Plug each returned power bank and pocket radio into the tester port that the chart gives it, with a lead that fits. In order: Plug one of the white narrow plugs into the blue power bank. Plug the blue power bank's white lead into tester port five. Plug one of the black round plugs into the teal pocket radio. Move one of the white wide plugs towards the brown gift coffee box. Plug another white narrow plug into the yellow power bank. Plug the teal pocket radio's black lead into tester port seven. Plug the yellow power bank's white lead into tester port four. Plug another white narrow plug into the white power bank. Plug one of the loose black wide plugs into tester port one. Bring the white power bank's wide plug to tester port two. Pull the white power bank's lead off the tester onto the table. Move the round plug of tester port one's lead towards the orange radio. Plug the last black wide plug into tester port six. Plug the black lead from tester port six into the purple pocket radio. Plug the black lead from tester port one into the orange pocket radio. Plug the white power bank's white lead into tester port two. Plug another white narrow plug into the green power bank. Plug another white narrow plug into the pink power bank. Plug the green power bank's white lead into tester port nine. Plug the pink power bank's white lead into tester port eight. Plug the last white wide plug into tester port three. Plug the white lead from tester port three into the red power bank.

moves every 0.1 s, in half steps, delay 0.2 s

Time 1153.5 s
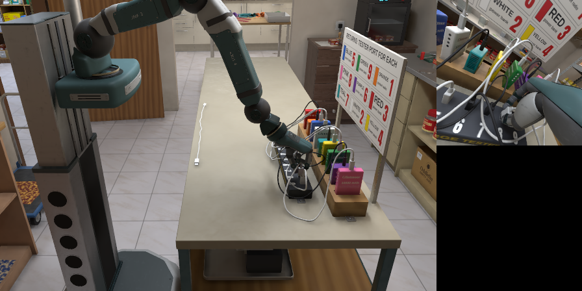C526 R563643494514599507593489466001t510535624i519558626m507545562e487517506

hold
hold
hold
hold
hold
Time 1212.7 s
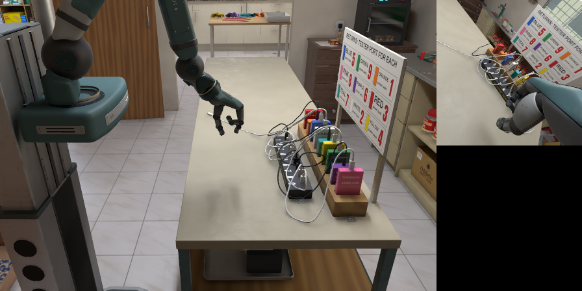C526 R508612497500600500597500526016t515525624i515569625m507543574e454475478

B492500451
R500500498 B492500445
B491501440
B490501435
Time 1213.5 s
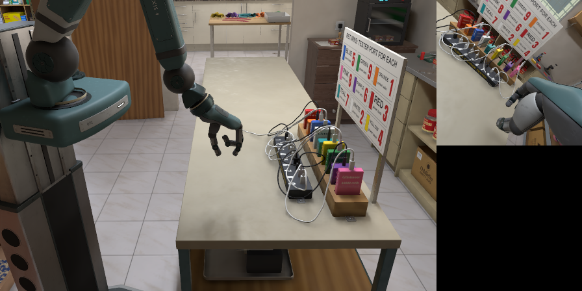C526 R504612460500600500600500493016t515525624i515569625m507543574e446475459

B487501419
R500500498500502500500 B487501417
B487501416
B487501414
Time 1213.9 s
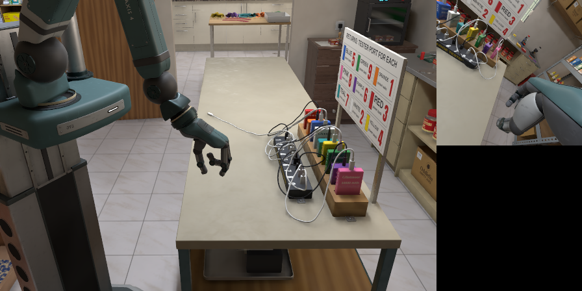C526 R493612435500600500595500469016t515525624i515569625m507543574e437475447

R500500500500500500500 B486501415
B486501416
B487501417
B488501418
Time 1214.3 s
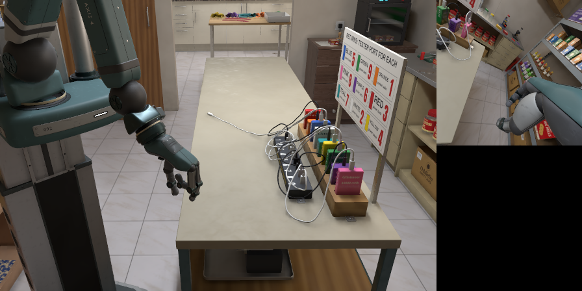C526 R476612412500600500584500445016t515525624i515569625m507543574e425475439

B488501420
B488501423
B488501427
B489501430
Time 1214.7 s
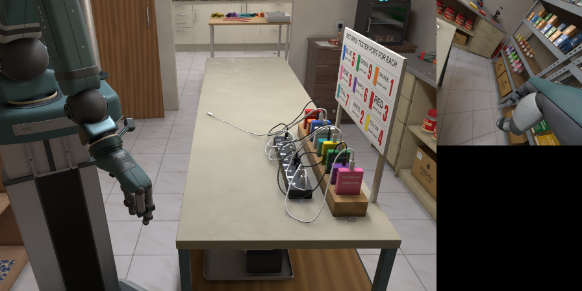C526 R454612394500600500568500427016t515525624i515569625m507543574e411475433

B490501435
B490501439
R500500500 B491501445
B492501450
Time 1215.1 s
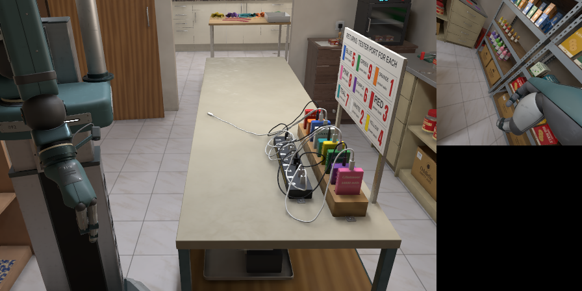C526 R433612385500600500552500414016t515525624i515569625m507543574e400475431

B493501456
B494501462
R500500500 B495501469
B496500475
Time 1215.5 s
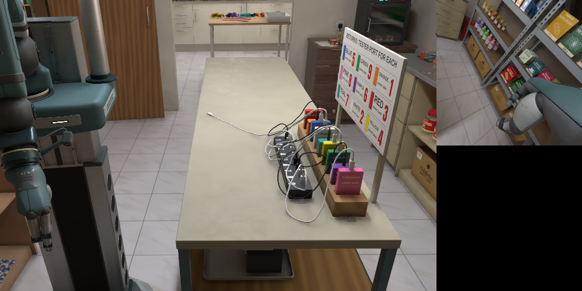C526 R418612380500600500538500408016t515525624i515569625m507543574e392475431

B498500482
R502500500 B499500489
B499500495
B495500499
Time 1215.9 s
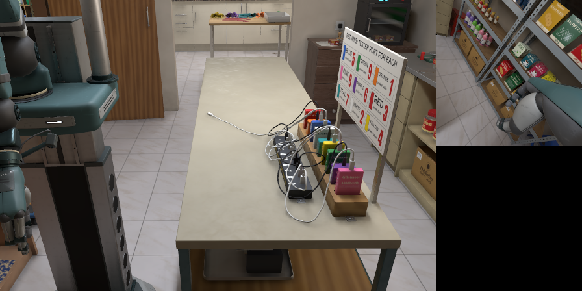C526 R410612379500600500532500405016t515525624i515569625m507543574e388475431

B489500500
B480500501
B472500502
B464500503
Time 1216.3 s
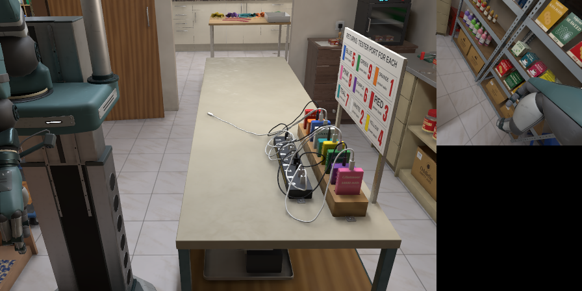C526 R410612382500600500532500405016t515525624i515569625m507543574e388475436

B457500502
B451500502
B445500502
B440500501
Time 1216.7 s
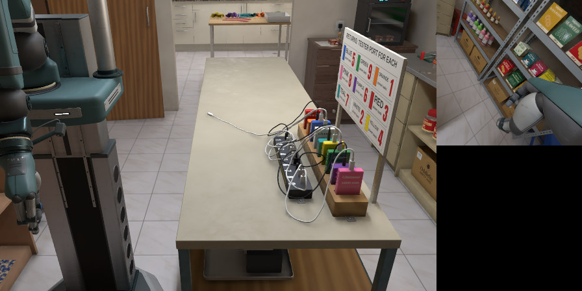C526 R410612398500600500532500405016t515525624i515569625m507543574e388475454

B436500500
B433500501
B430500501
B429500500
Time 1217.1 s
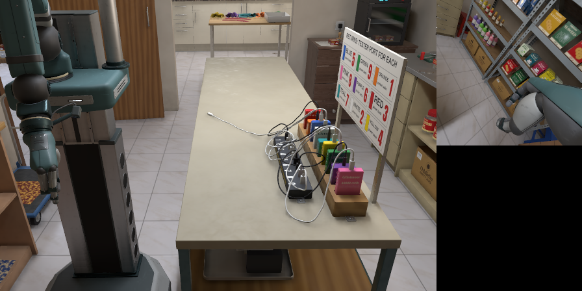C526 R409612425500600500532500405016t515525624i515569625m507543574e387475481

B429500500
B430500501
B431500501
B434500500
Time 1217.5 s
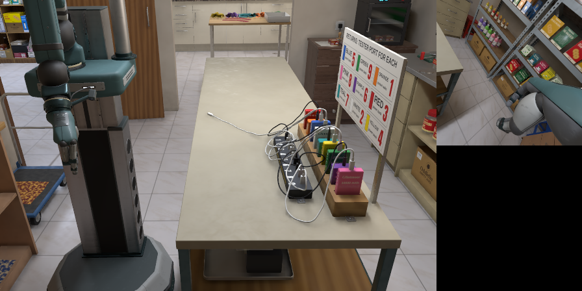C526 R409612456500600500532500405016t515525624i515569625m507543574e387475512

B438500500
B442500500
B448500500
B454500500
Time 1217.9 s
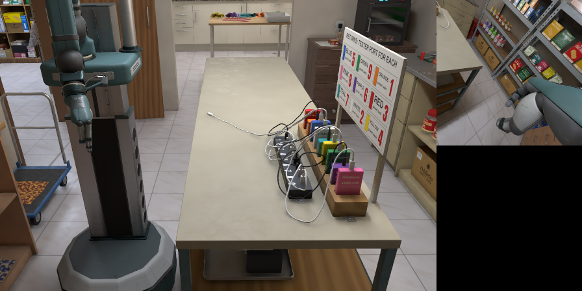C526 R408612484500600500532500405016t515525624i515569625m507543574e386475539

B461500501
B468500501
B476500500
B483500500
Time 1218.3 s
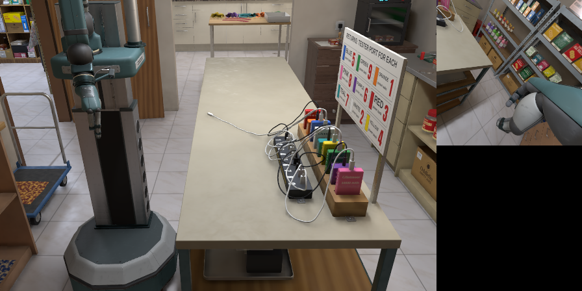C526 R408612503500600500532500405016t515525624i515569625m507543574e386475557

hold
B499500501
B501500505
B502500513
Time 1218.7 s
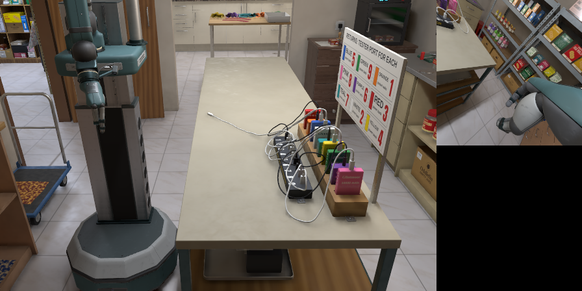C526 R408611509500600500533500405016t515525624i515569625m507543574e386475561

B503500521
R500500502500498500500 B504500527
B505500533
R500500500 B506500540
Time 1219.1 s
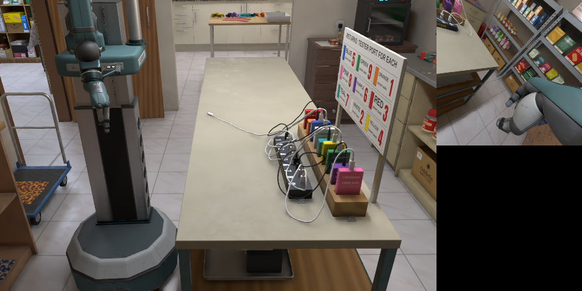C526 R414612510500600500537500407016t515525624i515569625m507543574e390475561

R502500501500500500500 B507500546
B508500552
B509500557
B509501562
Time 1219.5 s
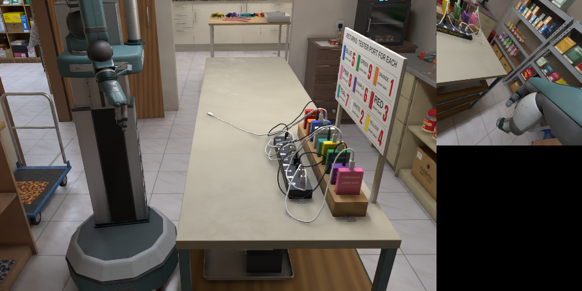C526 R427612514500600500549500413016t515525624i515569625m507543574e398475561

B509501566
B510501570
B511501574
B512501577
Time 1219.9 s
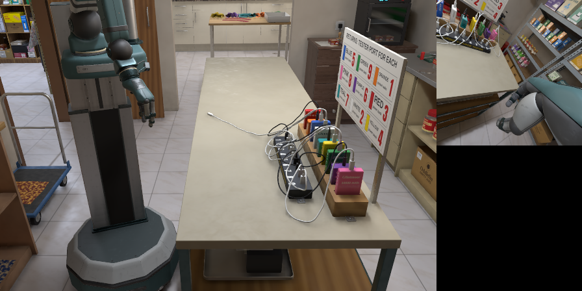C526 R447612522500600500565500424016t515525624i515569625m507543574e409475563

B512501580
B512501582
B512501584
B512501585
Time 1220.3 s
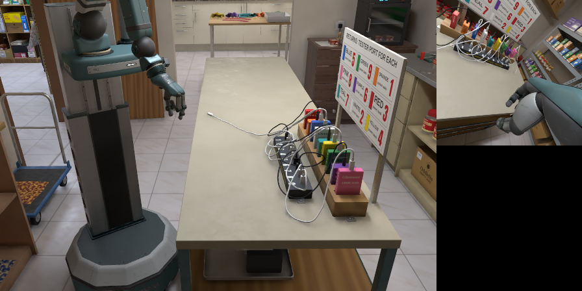C526 R468612538500600500581500441016t515525624i515569625m507543574e422475569

B512501585
B512501584
B512501584
B512501583
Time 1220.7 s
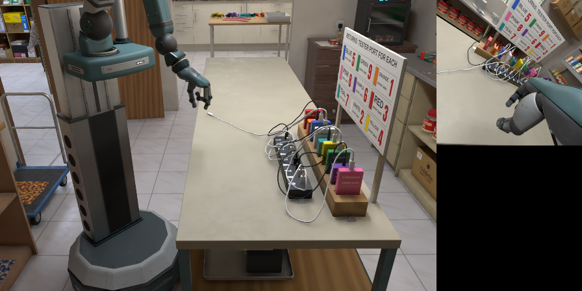C526 R487612560500600500593500463016t515525624i515569625m507544574e434475578

B512501582
B512501580
B511501576
B511501572
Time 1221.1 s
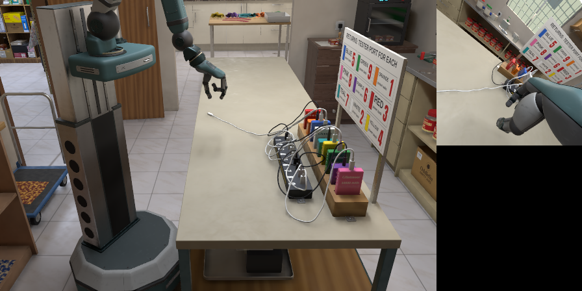C526 R498612585500600500599500488016t515525624i515569625m507543574e443475590

B510501569
B509501566
B509501560
B508501555
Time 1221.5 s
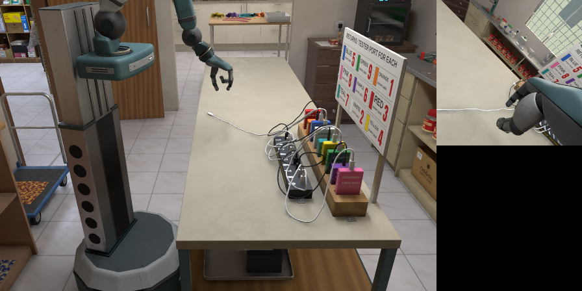C526 R503612609500600500600500509016t515525624i515569625m507543574e448475601

B507501550
B506501545
B506501539
B505501532
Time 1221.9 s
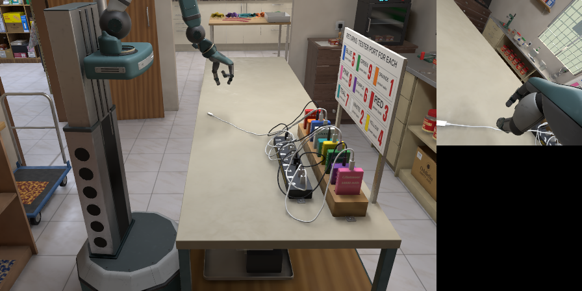C526 R504612627500600500597500525016t515525624i515569625m507543574e450475610

B504501525
R500498498 B502501519
R500498498 B501501513
hold
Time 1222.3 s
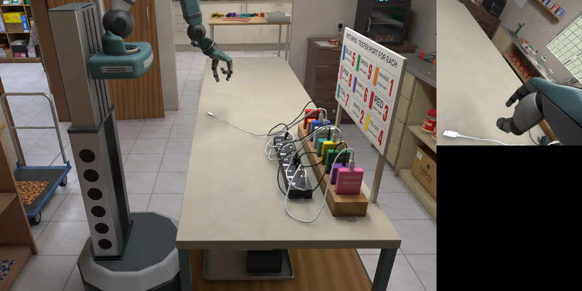C526 R503612637500600500594500534016t515525624i515569625m507543574e451475615

hold
hold
hold
R486528503495492497500t500503500i500497500 B500500500
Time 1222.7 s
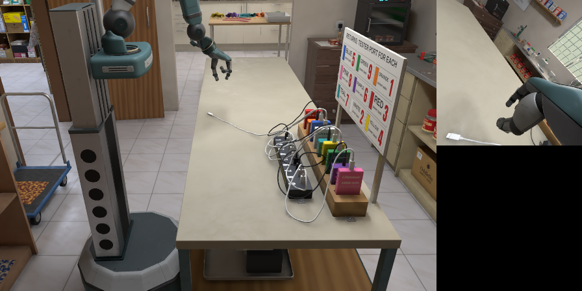C526 R502612639500600500594500535016t515525624i515569625m507543574e451475616

R475558506493482496500t500504499
R467578510488476495500t501513497i501488497m500500498
R462586512488474493500t500504499i500496499m499500500
R460584512488472493500t501510497i502489497m500500498
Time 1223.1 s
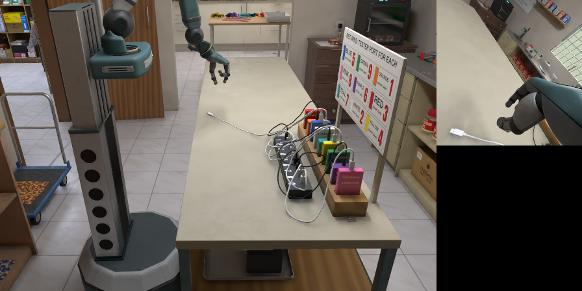C526 R499620640502600496590500543012t515528624i515567625m507544574e459482621

R461578510490474492500t500498501i500501501m500500501
R469564510492480494500t500505499i500494499m500500498
R477550508493484496500t499492502i498507502m500500502
R487526505t499493502
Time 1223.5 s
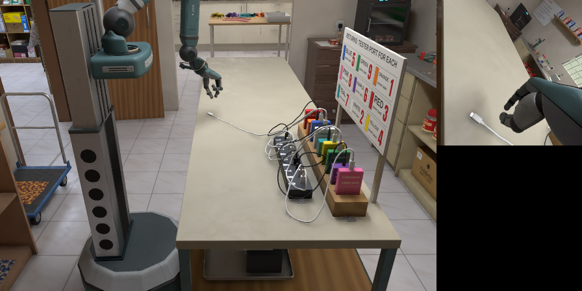C526 R491637641509599488580500560001t516535622i517559624m506543573e470498630

R494508501m500500502
hold
R498500500500500500500
R498504500i500501500
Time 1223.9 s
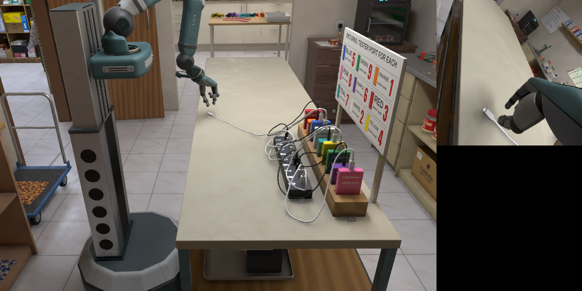C526 R489642642511598487577500564010t515529624i515564625m506544575e472502632

R500524500
R500544500502502501500
R502550500502504501500
R500546500
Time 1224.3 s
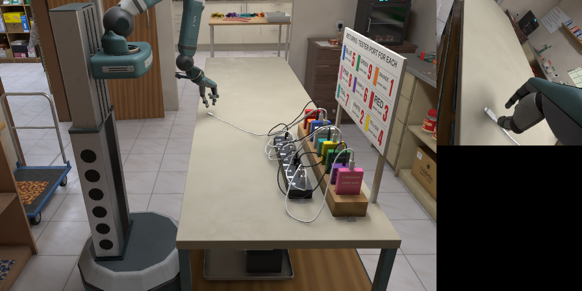C526 R489646642511598487577500564011t515528624i515565625m506543575e475507634

R500534500
R500520500
R500510498
hold
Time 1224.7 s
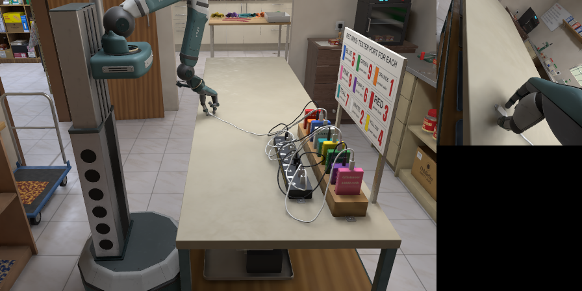C526 R489654642510599487578500563011t515528624i515565625m506543575e478515635

R500506500
hold
Rt500505500i500496500
hold
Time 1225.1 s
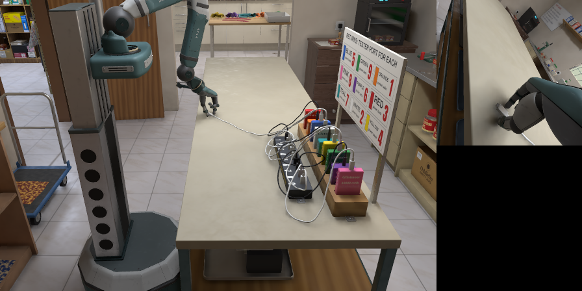C526 R489654642510599487578500563010t515529624i515565625m506543575e478515635

hold
Rt501506500i501495500
Rt501506500
Rt501507499i501495500
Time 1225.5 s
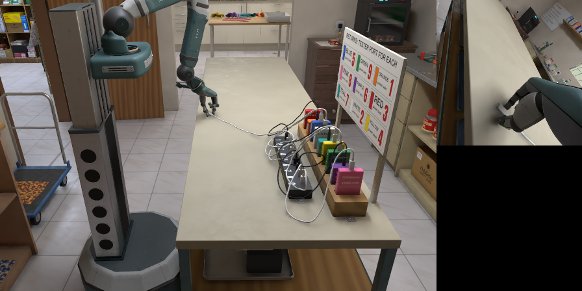C526 R489654642510599487578500563006t514531625i515561625m506543575e478515635

Rt501508499i501495500
Rt501508499i500495500
Rt501505498i500498499m500500499
Rt501508497i500496498m500500497
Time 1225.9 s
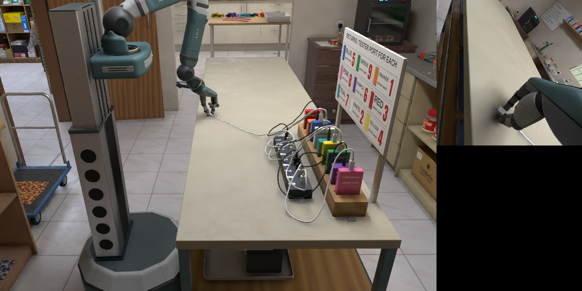C526 R489654642510599487578500563002t514533625i516556626m506543575e478515635

hold
Rt502509498i501494498m500500497
Rm500500497
hold
R502506500502504501500m500500497
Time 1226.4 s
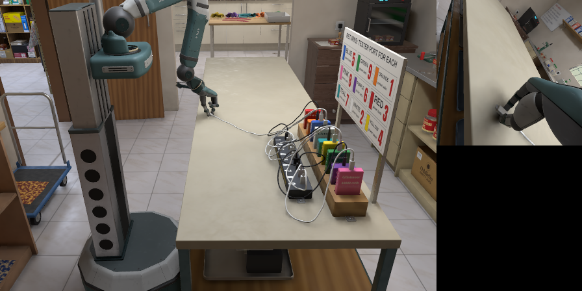C526 R489654642511599488578500563001t514533625i516556625m506544570e478515635

R501506498510518506500
R503506495519532512500
R503506495524540513500
R503506495526542512500t505508499m500500498
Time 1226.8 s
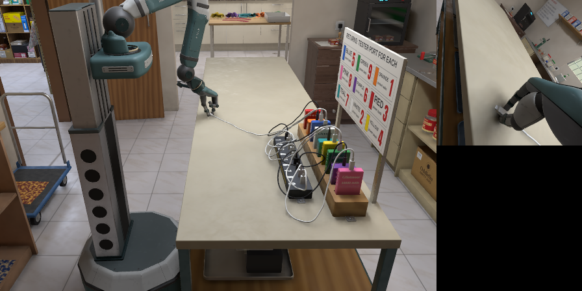C526 R489654642505600494585499553001t512534624i516556625m507544568e479515634

R503506495528542512500
R502506493527542510500
R500508494529542507500
R500508494530540505500
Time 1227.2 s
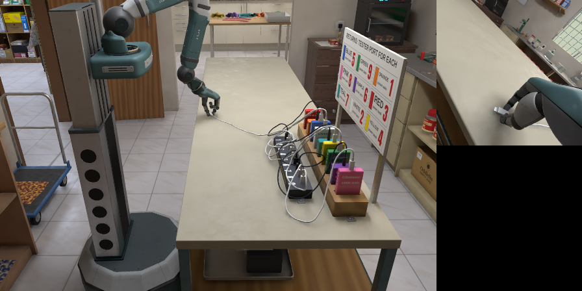C526 R489654642497599513597499525001t512535625i516557625m507544566e480516632

R500508494532540502500
R499510494533540502500
R499510496534538498500t503507498i501493498
R501512496537536493500
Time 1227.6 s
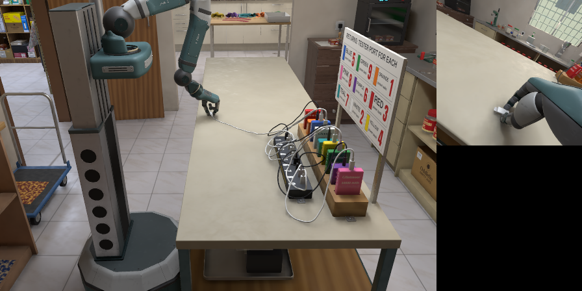C526 R489654641502593535600500495000t513536625i516558626m507544566e483522630

R501512496539534490500
R503514495539532490500
R505514495540528488500
R505514495541526484500
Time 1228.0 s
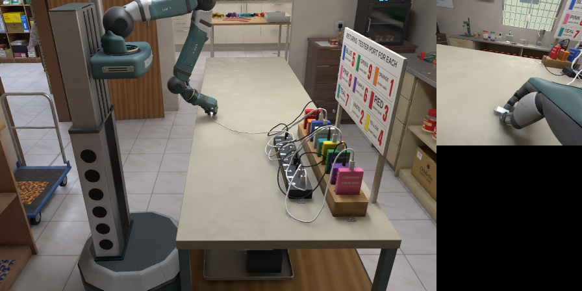C526 R490654641518580558596500471000t516536624i516559626m507544566e486534630

R505516495543524481500
R507516494543520481500
R507518496542516479500t497507498
R507518496540514480500
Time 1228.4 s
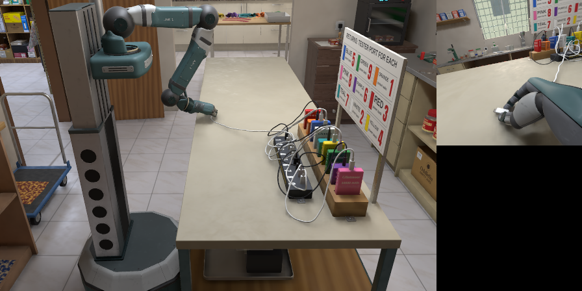C526 R491655641538556574589500455001t517535625i516558626m507544566e487553630

R505514497526508487500t499508498
hold
hold
hold
